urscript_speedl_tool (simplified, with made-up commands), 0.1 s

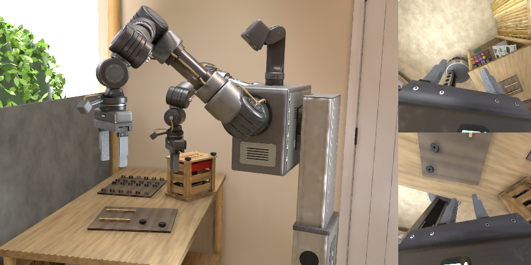R -91 418 1786, 0 100 0, -34 0 94, 35. L -205 236 1097, 1 100 0, -62 1 78, 80. Base. Camera 618, 0 15 99, 100 -2 0

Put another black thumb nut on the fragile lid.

right: speedl(in_tool([0.098, -0.151, 0.138, 0.00, 0.00, 0.00]), a=5)
right: rq_move(174)
left: speedl(in_tool([0.000, 0.000, 0.000, 0.00, 0.00, 0.00]), a=5)
left: rq_move(70)
set_base([0.000, 0.000, 0.00])
